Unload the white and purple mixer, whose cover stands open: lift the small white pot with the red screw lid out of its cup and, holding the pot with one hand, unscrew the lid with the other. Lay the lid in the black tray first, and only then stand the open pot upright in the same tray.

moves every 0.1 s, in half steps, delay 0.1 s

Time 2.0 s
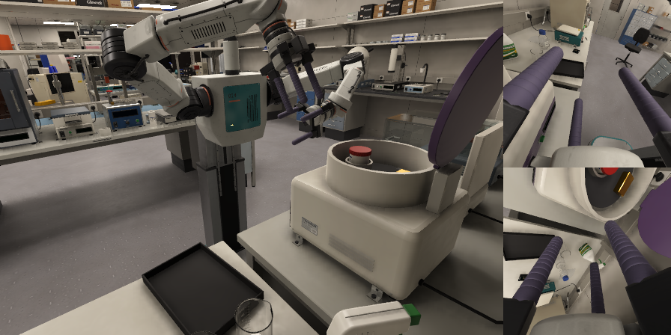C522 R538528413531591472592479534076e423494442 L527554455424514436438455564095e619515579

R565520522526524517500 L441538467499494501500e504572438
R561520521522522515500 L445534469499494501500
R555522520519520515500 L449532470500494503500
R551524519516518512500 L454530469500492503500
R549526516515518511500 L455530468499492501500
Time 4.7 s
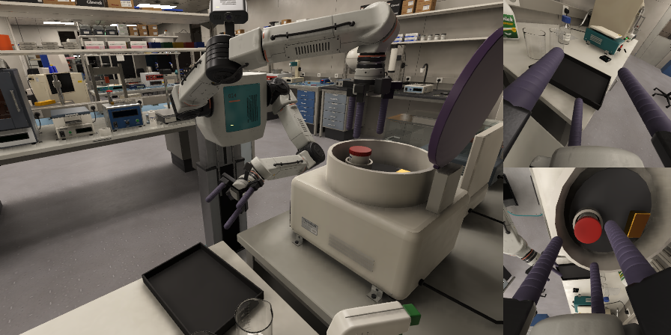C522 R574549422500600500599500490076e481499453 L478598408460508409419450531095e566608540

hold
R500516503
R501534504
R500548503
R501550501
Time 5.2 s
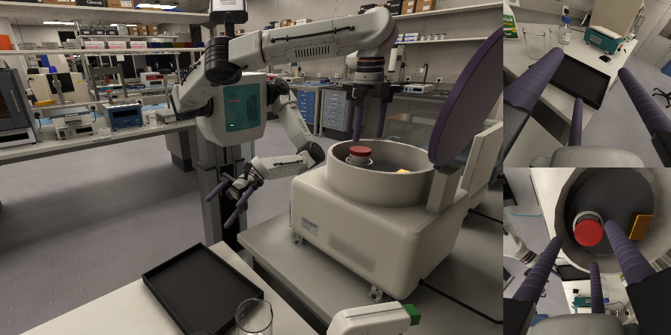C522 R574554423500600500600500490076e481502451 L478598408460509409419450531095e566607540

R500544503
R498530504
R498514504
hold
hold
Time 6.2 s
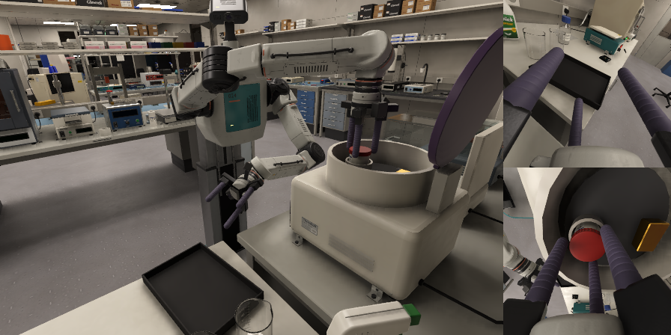C522 R574563422500600500599500490057e479506449 L478598408460509409419450531095e566608540

R498498504500500500460
R500498503500500500460
hold
hold
hold
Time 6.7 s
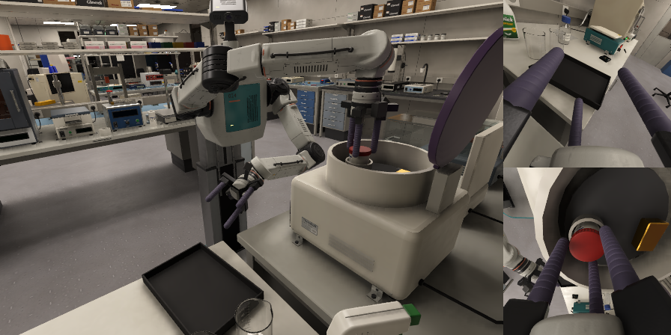C522 R574563422500600500599500490057e479506449 L478598408460509409419450531095e566608540

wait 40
R498494504
R498478504
R498458504500502500500
R497432503500510500500
R491416502500520500500
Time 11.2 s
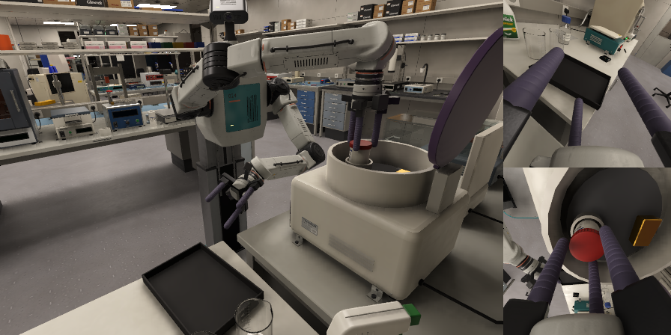C522 R574554422500600500599500487057e480502451 L478598408460509409419450531095e566608540

R467418500499528501500
R441432497499534501500
R423458491500536500500
R414482488501536499500
R416498489501536501500
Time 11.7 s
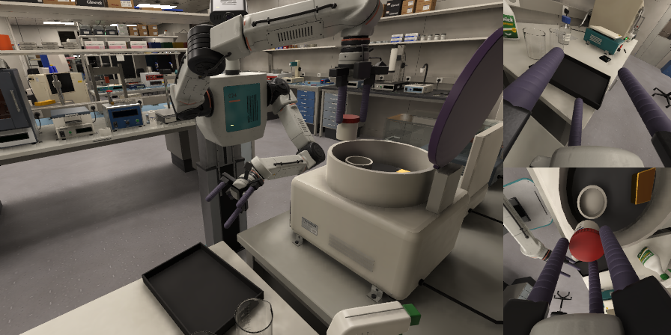C522 R559539420501600499590499456057e465493448 L478598408460508409419450531095e566607540

R421504493501536501500
R427508496501536501500
R429510496501536501500
R431512495501536501500
R432514493501536501500
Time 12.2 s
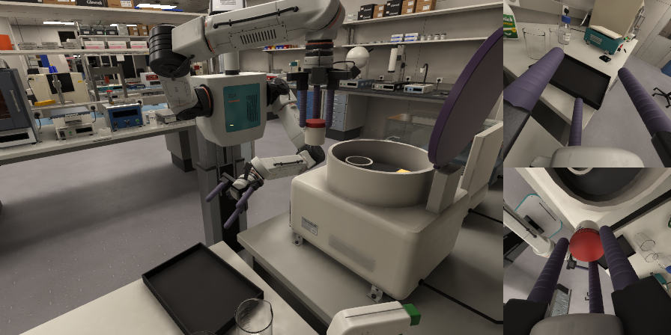C522 R538542418501600500570499428057e443494442 L478598408460509409419450531095e566607540

R435516493501536501500
R437520495500536500500
R437520495499536501500
R437520495500536503500
R437522495501536501500
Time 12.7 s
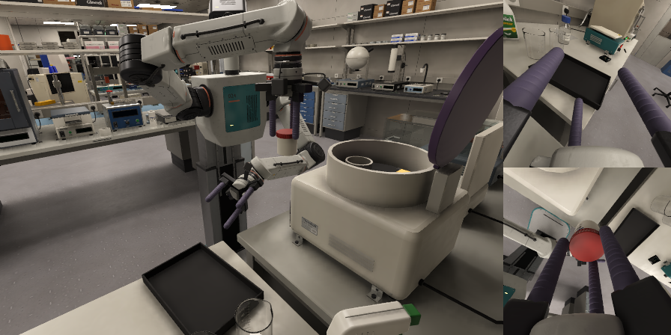C522 R520548415500600500540500409057e425499439 L478598408460509409419450531095e566607540

R437526495500536500500
R434526495500534500500
R434526495500534500500
R431526495501536501500
R428530494501536501500
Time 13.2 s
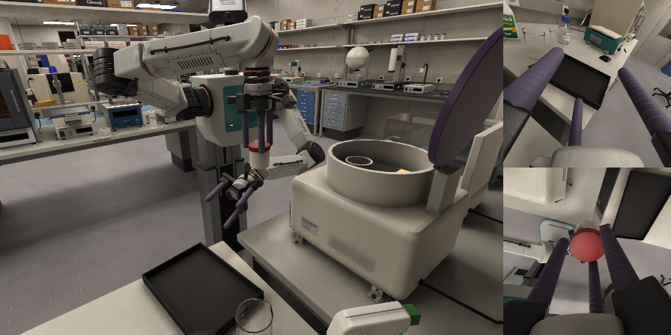C522 R499557413500600500503500400057e407506440 L478598408460509409419450531095e566607540

R427536493499536501500
R427548493499536501500
R434564495501534501500
R446578497501530501500
R465582497500522500500
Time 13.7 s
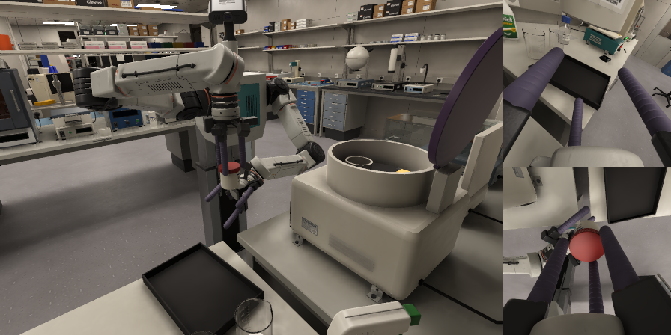C522 R482572411500600500474500403057e390518443 L478598408460509409419450531095e567607540

R482576500500514500500
R494560502
R498544504
R500522503
hold
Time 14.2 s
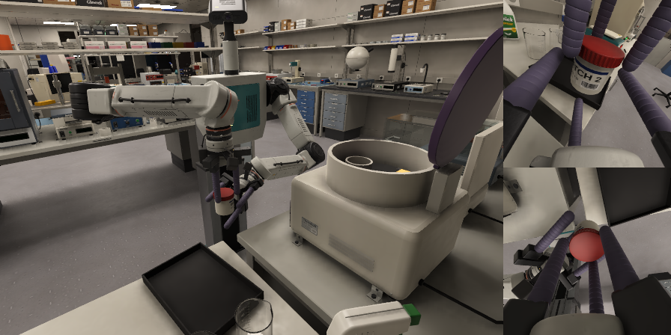C522 R480588410500600500468500405057e387524443 L478598408460509409419450531095e567607540

hold
hold
hold
R503496503
hold
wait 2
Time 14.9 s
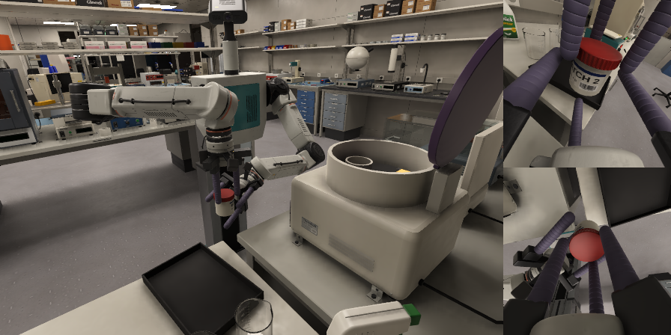C522 R480588410500600500468500405057e387524443 L478598408460509409419450531095e566607540

hold
hold
hold
hold
R501496504
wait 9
L503496503500500500460
L504496502500500500460
L503498503500500500460
R500498503500498500500 L500498503
R500498503500484500500 L500498503500500500460
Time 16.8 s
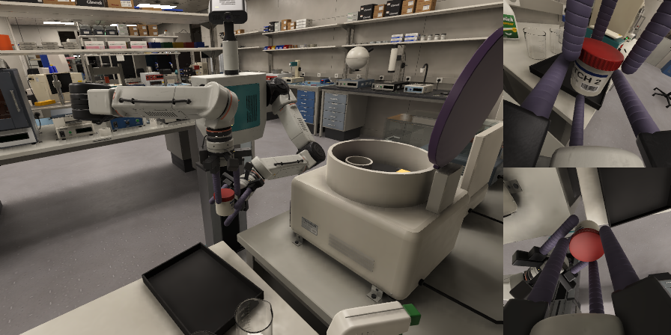C522 R480588410500600500469500405057e387524443 L479598407460509409419450531061e567607540

R500496503499466501500 L500498503500500500490
R500496503499442501500 L500496503500500500490
R501496504500426500500 L500498503500502500490
R501496504500420500500e501502499
R501496504500418500500
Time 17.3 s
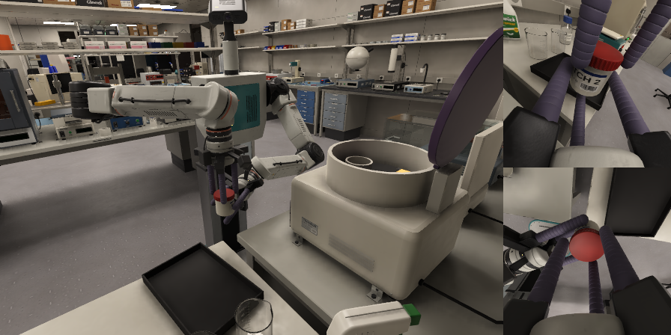C522 R480587410500600500522500402057e387523443 L479598407460509409419450530060e566608540

R501498504500416500500e505474503 L500498503
R501496504500416500500e511452506
R501494504500414500500e511444509
R501496504500416500500e512444511
R501496504500418500500e514454509
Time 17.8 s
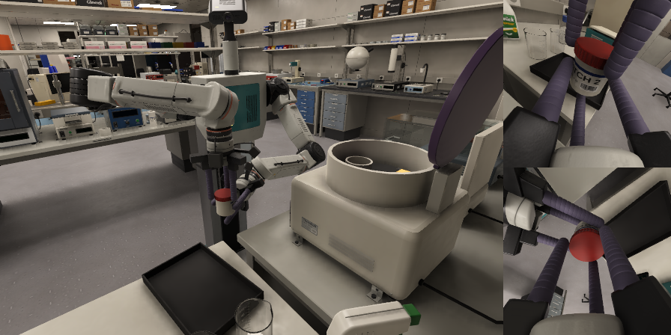C522 R480587410500600500586500448057e389512446 L479598408460509409419450531060e567607540

R501496504500420500500
R501496504500420500500
R501496504501420499500
R501498504501420499500
R501496504499420499500
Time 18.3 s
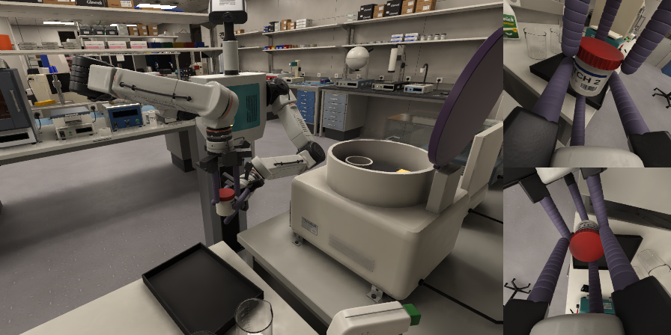C522 R480587410500600500597500522057e390508447 L479598408460509409419450531060e567607540

R502496506499420499500
R502496506501420499500
R500498506501420499500
R500498506500420500500
R501496504500420500500
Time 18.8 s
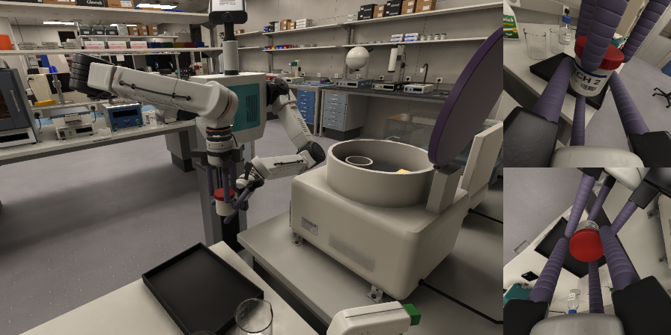C522 R480587410500600500555500584057e390507447 L479598408460509409419451531060e567607540

R502496506500420500500
R502496506501420499500
R500498506501420499500
R500496506501420499500
R501496504501420499500
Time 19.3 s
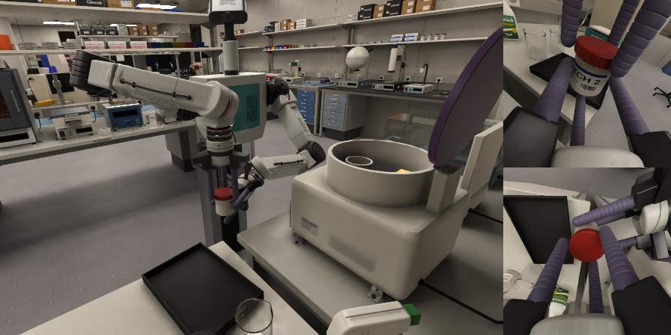C522 R480587410499600500481500598057e391505447 L479598408460509409419451531060e567607540

R502496506501420499500
R502496506499420499500
R500496506499420499500
R500496506501420499500
R500498506503420500500
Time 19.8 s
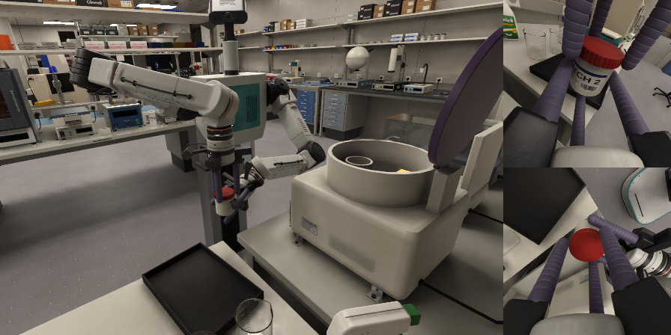C522 R480587410500600499418500558057e391504448 L479597408460509409419451531060e567607540

R501498504501420499500
R501496504501420499500
R500496506500420500500
R498498504500420500500
R498498504501422501500
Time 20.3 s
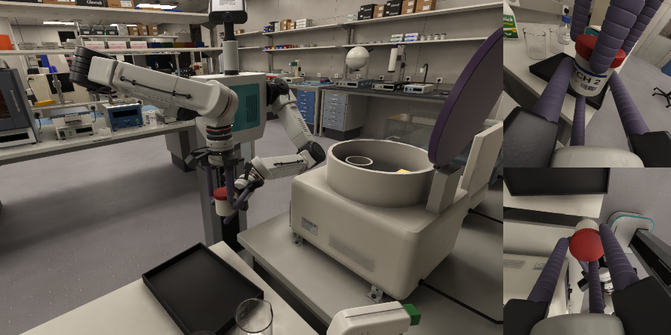C522 R480587410500600500401500484057e391503448 L479598408460509409419450531060e567607540

R500492503501448501500
R501484504500480500500
R501472504
R498462504
R500470503
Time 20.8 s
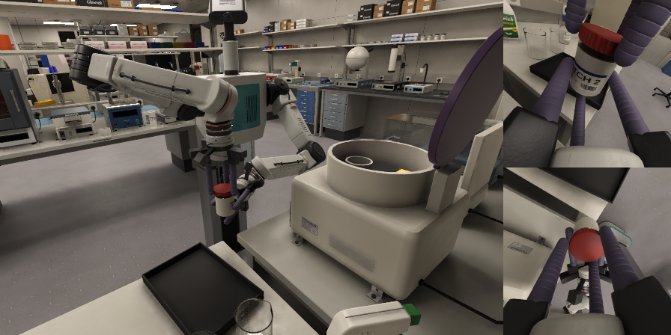C522 R480581410500600500408500462057e391501449 L479598407460509409419450531060e567607540

hold
hold
R500498503
hold
hold
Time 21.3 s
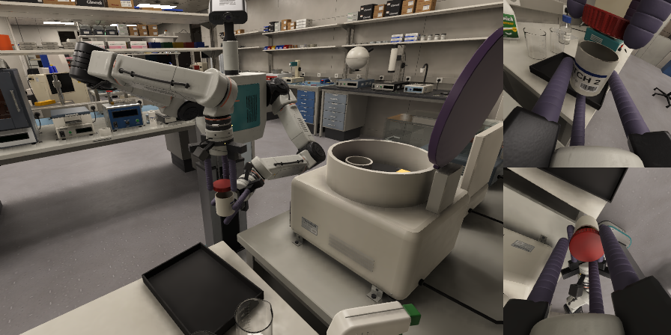C522 R480580410500600500408500462057e391501450 L479598407460509409419450531060e567607540

L500496506
R500498506
L501496504
hold
R500498503
hold
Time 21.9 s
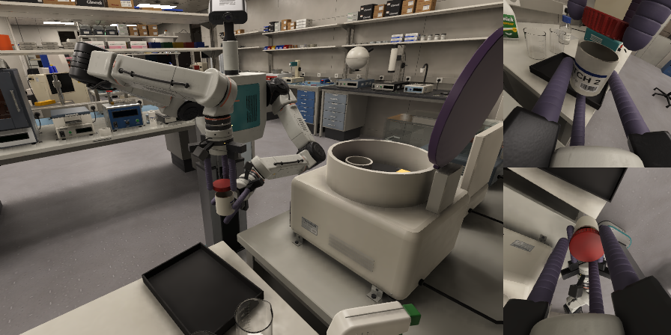C522 R480580411500600500408500462057e391501450 L479597408460509409419450531060e567607540

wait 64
R488498487499502501500
R472498466499506501500
R459498445500516500500
R449498430500524500500
R445506426500530500500
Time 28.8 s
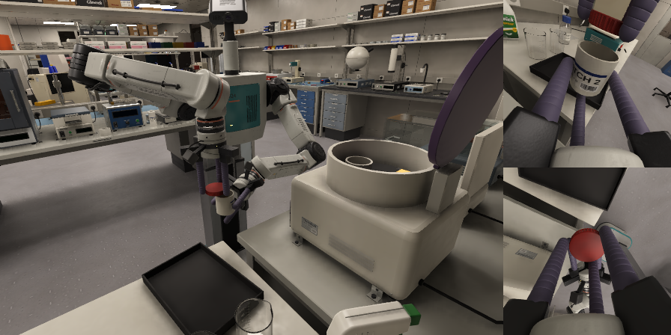C522 R473580401500600500405500470057e388503450 L479597408460509409419450531060e567607540

R447516429499532501500
R453530438499534501500
R460544450499534501500
R470558463497534500500
R478568472497534500500
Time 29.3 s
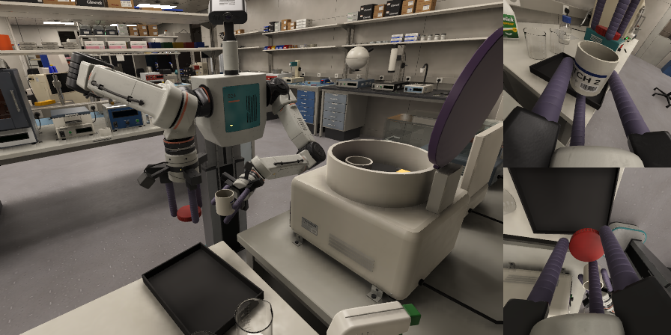C522 R460589383500600501400500501057e388509448 L479597408460509409419450531060e567607540

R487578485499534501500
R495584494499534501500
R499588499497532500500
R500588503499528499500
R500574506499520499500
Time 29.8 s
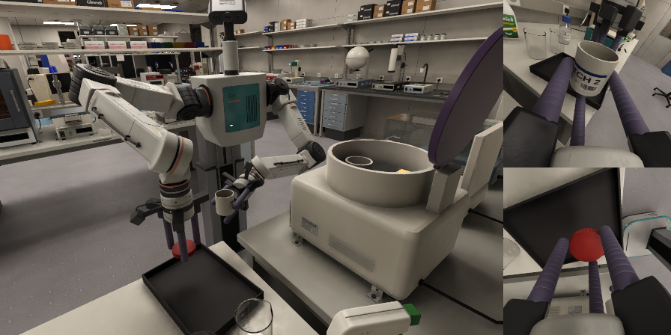C522 R457615380499600501406499535057e391517443 L479597408460509409419450531060e567607540

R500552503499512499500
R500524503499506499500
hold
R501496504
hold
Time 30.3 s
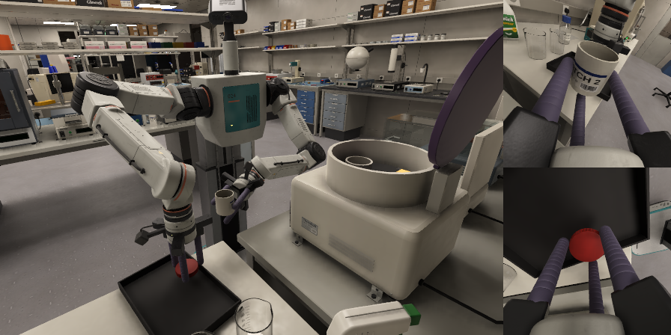C522 R457623380500600500409500540057e391520442 L479597408460509409419450531060e567607540

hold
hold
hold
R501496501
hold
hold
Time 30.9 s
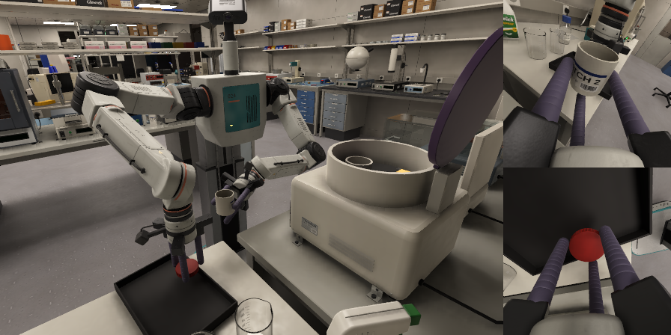C522 R457623379500600500408500540057e392519442 L479597408460509409419450531060e567607540

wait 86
R500498500
R505498482
R509498459
R515498433
R520502418
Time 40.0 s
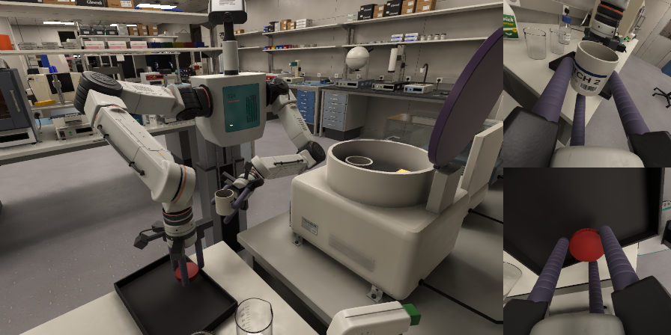C522 R458623373500600501408499540057e400520438 L479597408460509409419450531060e567607540

R518514427497500500500
R513524448
R506524473
R499520493497500500515
R499510501
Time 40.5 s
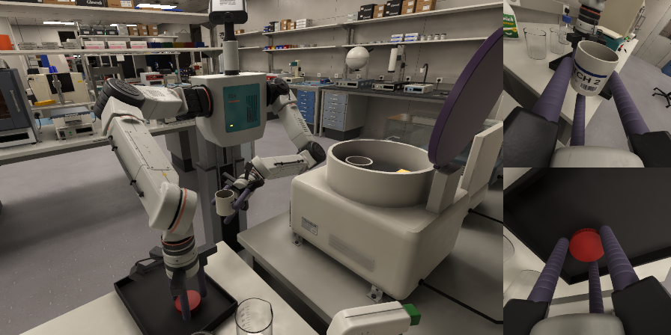C522 R462629357499600500409499540057e412525433 L479597408460509409419450531060e567607540

hold
hold
hold
hold
R501496504
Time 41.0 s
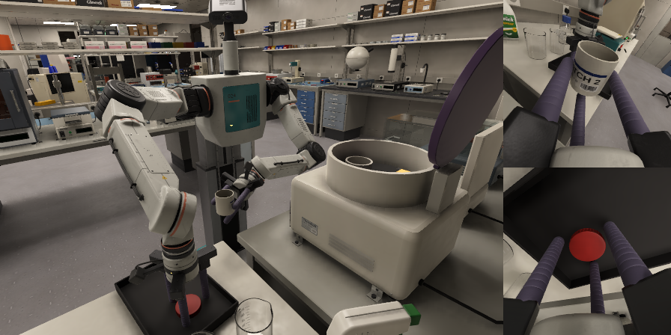C522 R462629357500600500409500540072e412525433 L479597408460509409419450531060e567607540

R501478504
R501454507499500499500
R504424510496500493500
R504404510494500487500
R506396510493502483500
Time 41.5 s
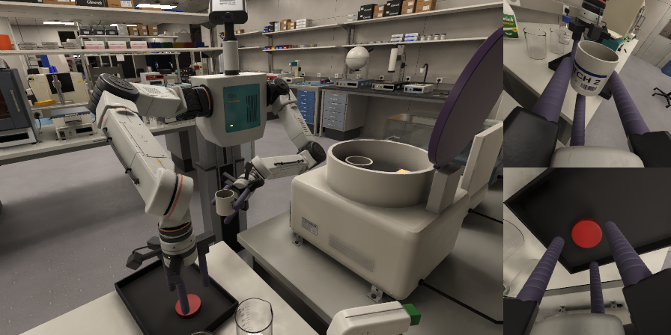C522 R463615358505600497409506540072e404519437 L479597408460509409419450531060e567607540

R509396510491502478508
R512396513490502477500
R513398518489500475500
R515400526487500474500
R520404538488502471500
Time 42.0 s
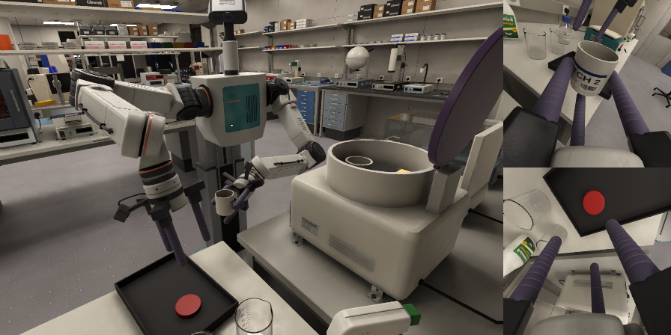C522 R466587362528595486413531539080e385517447 L479597408460509409419450531060e567607540

R525412552488502468500
R529428568488500468500
R533452583488500471500
R539474591488502471500
R540490596489500472500
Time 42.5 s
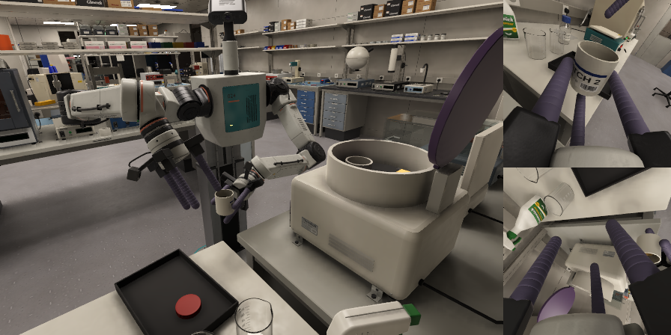C522 R474571381553581473427559535080e365535459 L479597408460509409419450531060e567607540

R538498597490500474500
R537506596490500477500
R533514591493500480500
R525516574495500486500
R518514553498498491500
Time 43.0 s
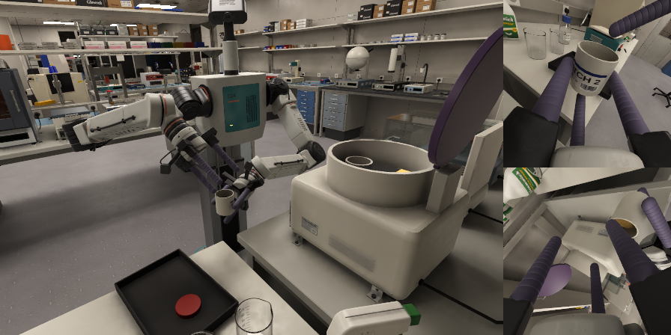C522 R484573405567566466441575529080e358557471 L479597408460509409419450531060e567607540

R512508529499498496500
hold
hold
hold
R498512504
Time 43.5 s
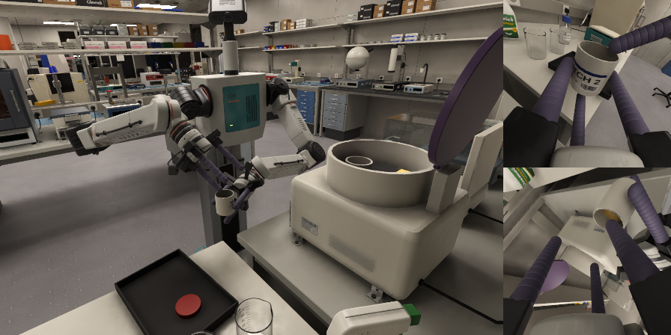C522 R485574408569564466442577528080e357559473 L479598408460509409419450531060e567607540

R498526504
R500536503
R500540503
R500534503
R501522504
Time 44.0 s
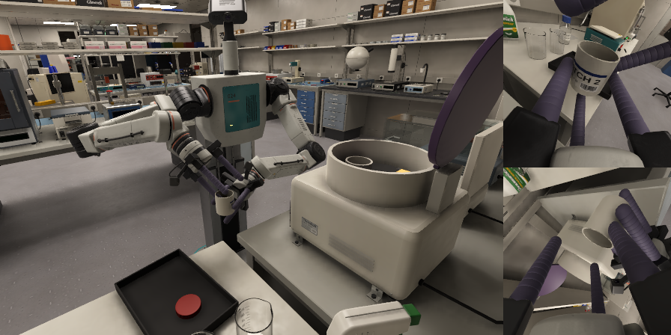C522 R485584408569564466442577528080e356561475 L479597408460509409419450531060e567607540

R501512504
hold
hold
R500496503500498500470
hold
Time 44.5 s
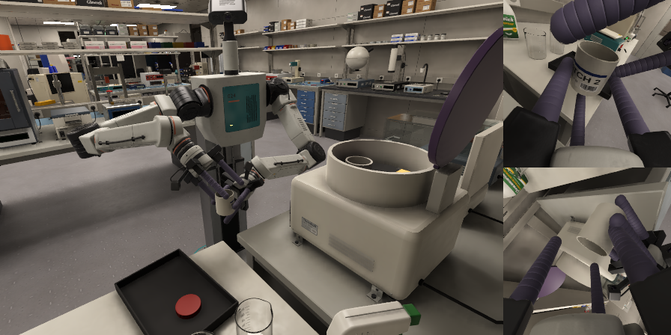C522 R485586408569564467442576528071e356561475 L479597408460509409419450531060e567607540

R500498503500500500500
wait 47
L500498503500500500519
hold
hold
hold
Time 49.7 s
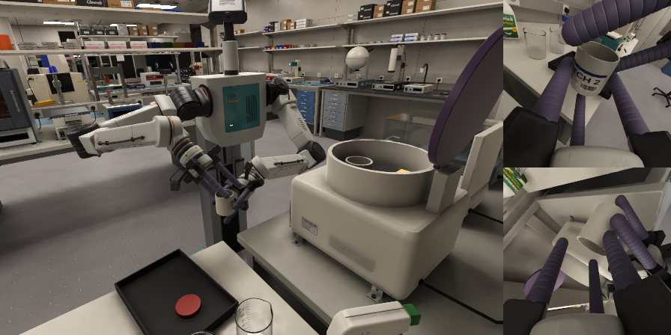C522 R485586408569565467442576528059e356561475 L479598408460509409419450531068e567607540

hold
hold
R499496501 L502496506
R488498489 L507496517
R473502476500502500500 L514494533
R457506458500508500500 L522494552
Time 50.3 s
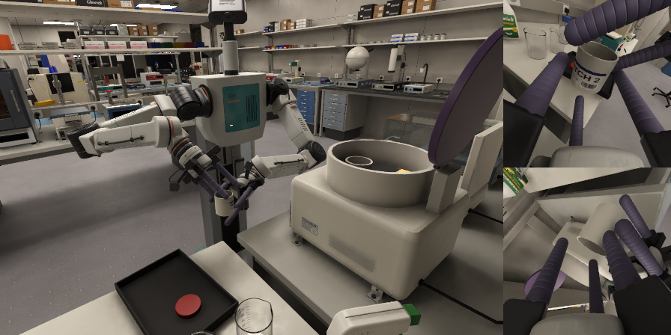C522 R483586406569564467442576528059e356563477 L480597410460509409419450531080e570608542

R445510442500516500500 L526492565
R439512434500522500500 L528492571
R433512431500528500500 L529492568
R432514429499532501500e499516511 L525492555
R435516430499534501500 L517494541
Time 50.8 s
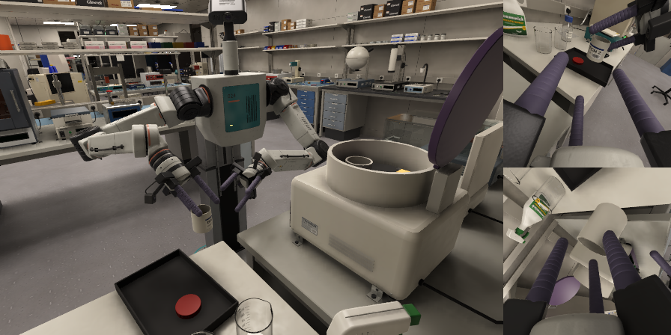C522 R467590388562564455449577539059e355567481 L487596427460509409419450531080e580609556

R436526431499534501500 L509496522
R438540437499532501500
R449554449500528500500
R462562464500524500500e504514502
R478556482499518501500e505518503
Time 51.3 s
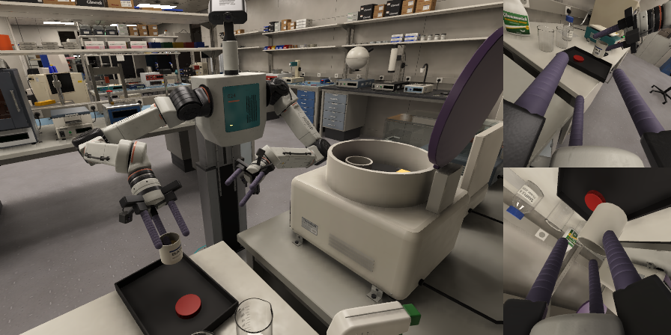C522 R450603370545565438463576553059e355570482 L489595430460509409419450531080e581609558

R492542497499512501500
R500520503
R501504504
hold
hold
hold
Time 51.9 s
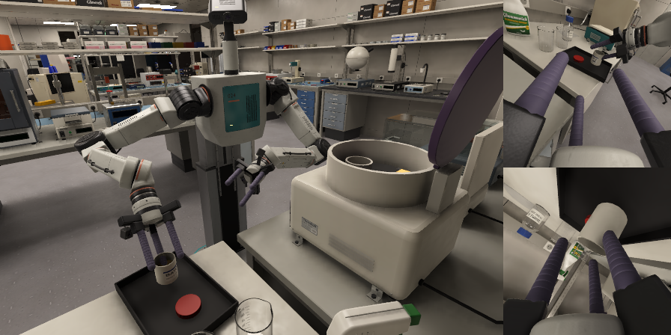C522 R449610369541565436465576555059e356572483 L489595430460509409419450531080e581609558

hold
hold
L501498501
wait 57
R500508503
R500518503
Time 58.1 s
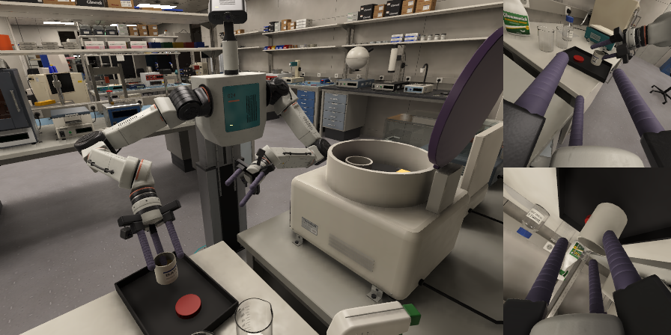C522 R449610369541565436465576555059e356572483 L489595430460509409419450531080e581609558

R500522503
R500520503
R500516503
R501512504500500500526
R500504503
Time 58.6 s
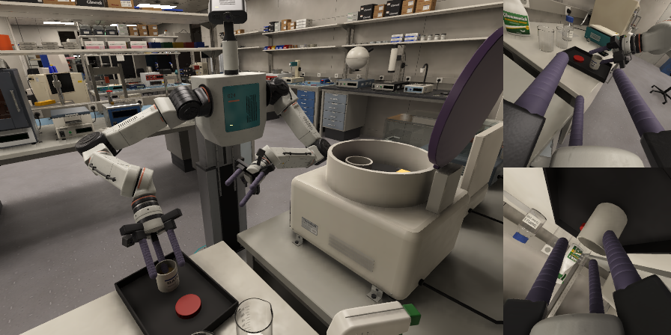C522 R449616369541565436465576555059e356573483 L489595430460509409419450531080e581609558

hold
hold
R501494504
R497478511
R489458518
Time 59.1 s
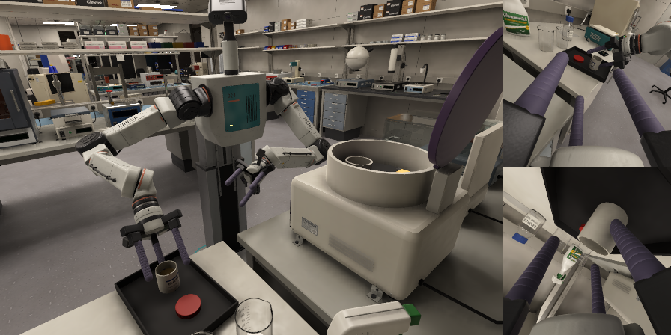C522 R448615370541565436465576555085e356573484 L489595430460509409419450531080e581609558

R484436527e490502522
R481418533
R479412537
R481414536
R484430527500500500500
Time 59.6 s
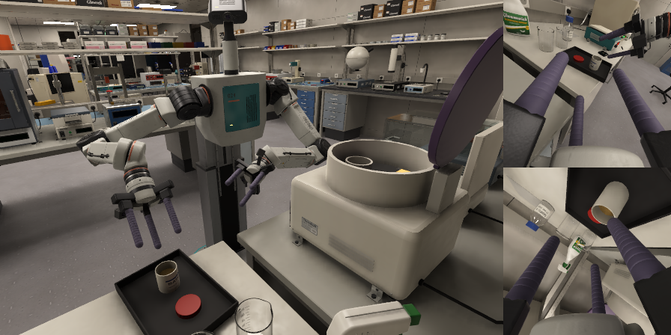C522 R443594378541565436466576555085e352572491 L489595430460509409419450531080e581609558

R489450521
R494472511
hold
hold
hold
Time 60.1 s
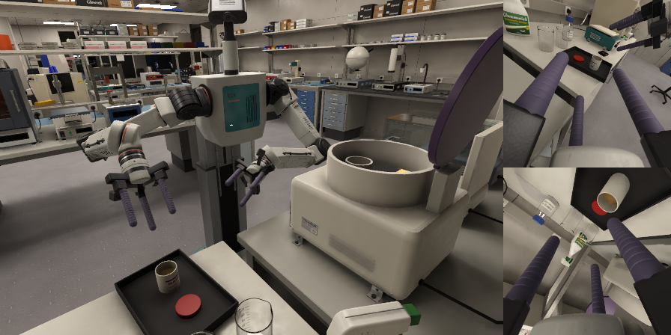C522 R441588380541565436465576555085e352572492 L489595430460509409419450531080e581609558

L501498504
hold
hold
L500498503
hold
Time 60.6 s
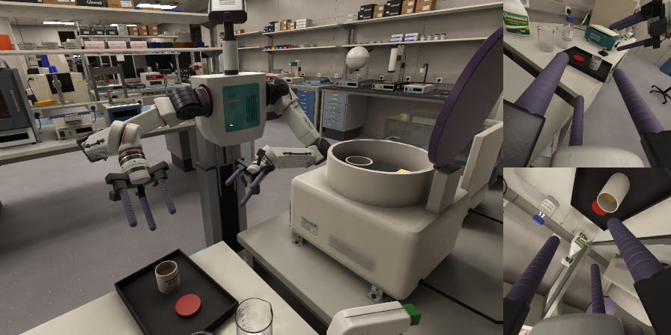C522 R441588381541565436465576555085e352572492 L489595430460509409419450531080e581609558

hold
hold
hold
hold
hold
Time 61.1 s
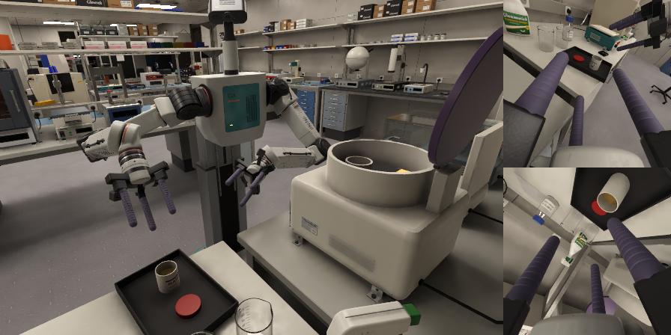C522 R441588380541565436465576555085e352572492 L489595430460509409419450531080e581609558

done
